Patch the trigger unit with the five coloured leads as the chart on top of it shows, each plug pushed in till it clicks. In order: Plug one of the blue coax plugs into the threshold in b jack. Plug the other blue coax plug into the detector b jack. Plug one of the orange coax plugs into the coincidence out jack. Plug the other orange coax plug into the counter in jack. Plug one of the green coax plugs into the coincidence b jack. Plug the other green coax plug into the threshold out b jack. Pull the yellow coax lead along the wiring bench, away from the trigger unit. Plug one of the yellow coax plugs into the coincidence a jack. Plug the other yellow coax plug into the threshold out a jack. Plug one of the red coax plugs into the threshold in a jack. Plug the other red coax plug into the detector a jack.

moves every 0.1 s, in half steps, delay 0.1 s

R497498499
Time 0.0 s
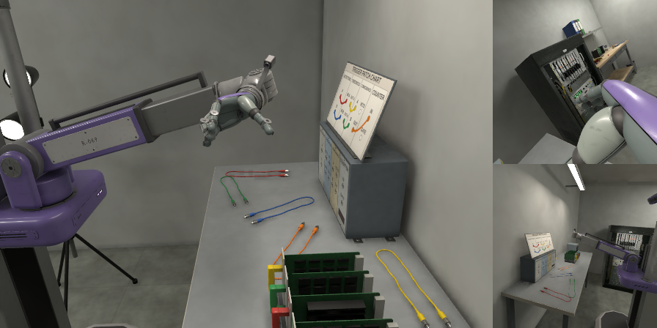C522 R498550411526534410406487468093t515490622i521603619m504605623r487605619l472601598e486546468

Rm500499500
Ri498500500m500485501r500493502l500498501
Ri496500500m500461494r500464501l501481507
Ri495500500m501443477r501442485l504457503
Rm502450466r503440464l509440482
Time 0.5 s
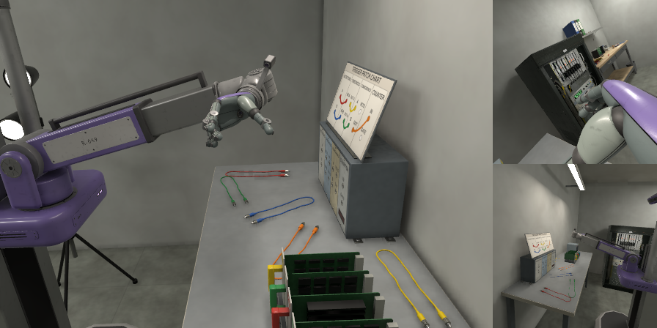C522 R498550411526534410406487468085t515490622i518603619m504576621r487582623l472589604e485546468

Rm502472471r504463462l509453467
Rr503485473
Rm501497494l502495488
Rr500499495l501499498
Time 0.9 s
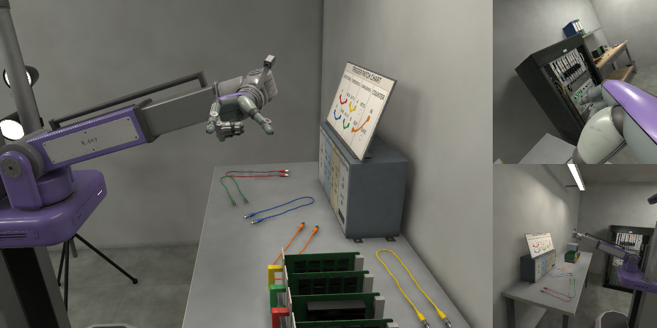C522 R498550411526534410406487468065t515490622i516603619m506537588r491532582l481534575e485546468

R499494498l501499498
R499482498r500500498e500482500
R497464499l501499498e500466500
R497450499l501500498e500452500
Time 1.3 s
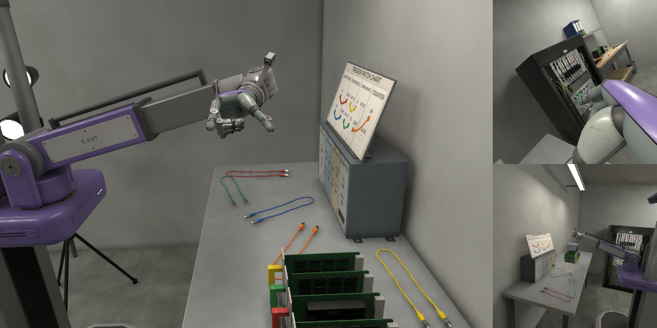C522 R498547411526534410406487468065t515490622i516603619m507536587r491532579l481532572e486544468

R497442499e501444502
R497444499e500446500
R497450499e500452500
R497454499e500456500
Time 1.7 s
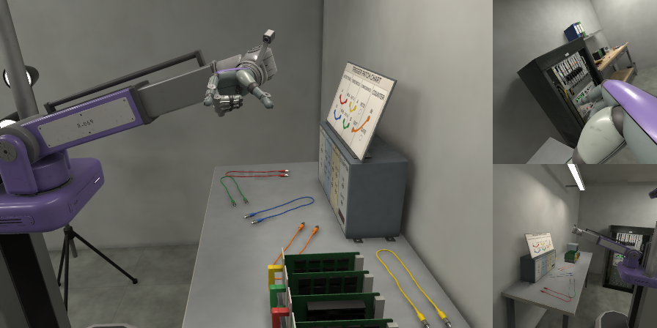C522 R498536411526534410406487468065t515490622i516603619m507536587r491532578l481532571e486533468

R497456499e500456500
R497466499e500466500
R499480498
hold
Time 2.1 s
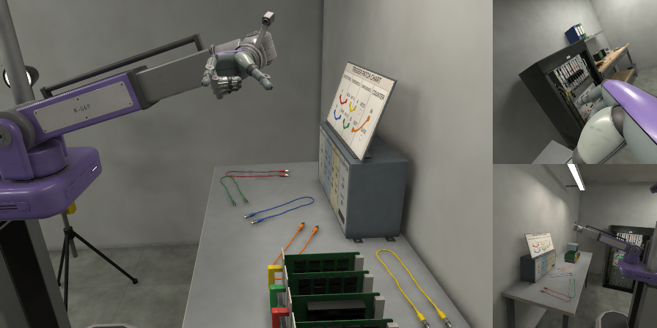C522 R498528411526534410406487468065t515490622i516603619m507536587r491532578l481532571e485525468

hold
hold
hold
B500502500
B501509500
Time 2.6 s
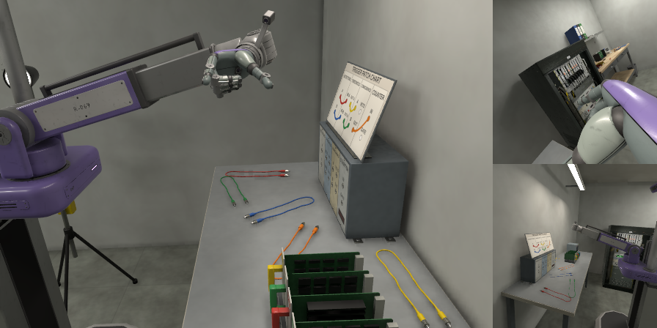C522 R498528411526534410406487468065t515490622i516603619m507536587r491532578l481532571e486524468

B502521500
B502533500
B503544500
B504552500
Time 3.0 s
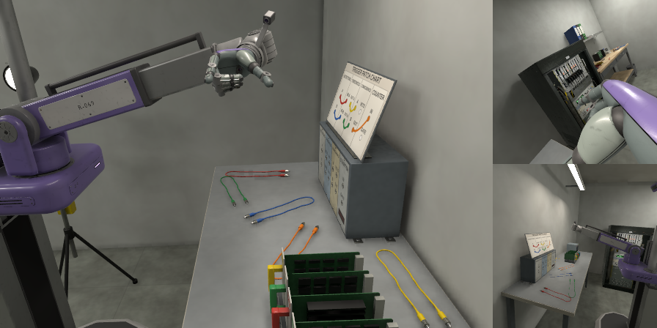C522 R498528418526534410406487468065t515490622i516603619m507536587r491532578l481532571e486524476

B505560500
B505563500
R497498503 B505564500
B505564500
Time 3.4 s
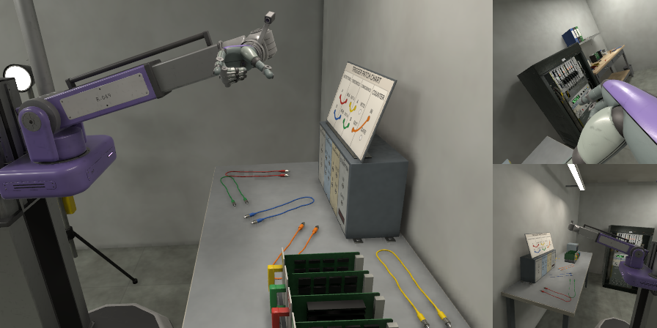C522 R500528443526534410406487468065t515490622i516603619m507536587r491532578l481532571e488524500

B505560500
B504554500
B503546500
B502536500
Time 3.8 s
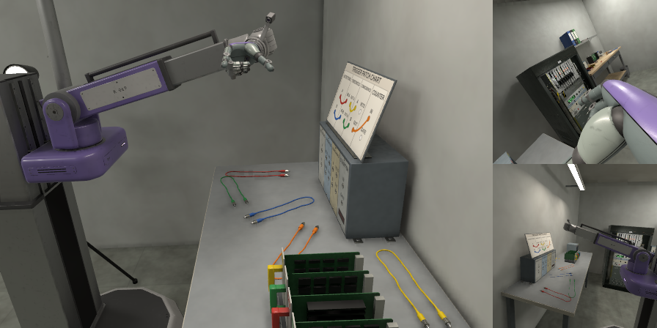C522 R502528470526534410406487468065t515490622i516603619m507536587r491532578l481532571e490524526

B502524500
B501512500
hold
hold
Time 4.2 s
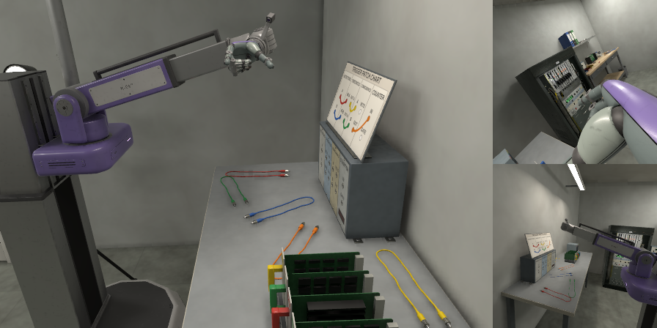C522 R503528481526534410406487468065t515490622i516603619m507536587r491532578l481532571e491524538

R497498499
hold
hold
hold
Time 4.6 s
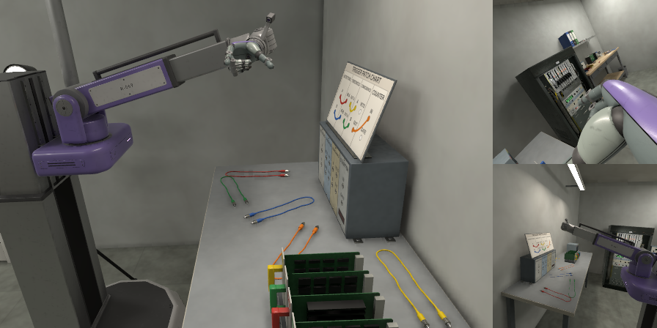C522 R503528481526534410406487468065t515490622i516603619m507536587r491532578l481532571e491524538

R510494489495492504500t500501500
R527488477490480511500t500504500i499496501
R543482468484470518500t500508500i499493502
R557478464480462524500t500510500i500491502
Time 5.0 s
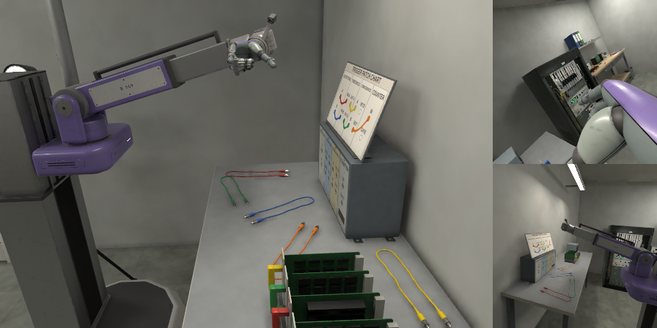C522 R506527479530532410409483463063t515492622i516602619m507536587r491532578l481532571e491525537

R566476467476458530500t500510499i500492502
R569476474473456534500t500510495i500493500
R572478484470456537500t500511488i500491493
R570482491468456538500t500510487i500490487
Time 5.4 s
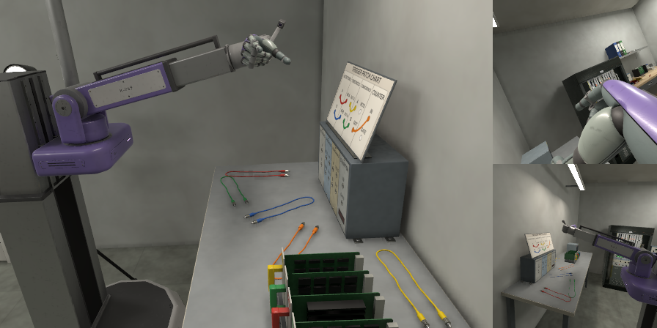C522 R520522473549526417427459445044t515504621i515592621m507536587r491532578l481532571e489529533

R567488499468458538500t501510489i501490485
R566494506469460540500t501509493i501490490
R563500514467462540500t502510496i502490496
R560506517466462541500t501510498i501490499
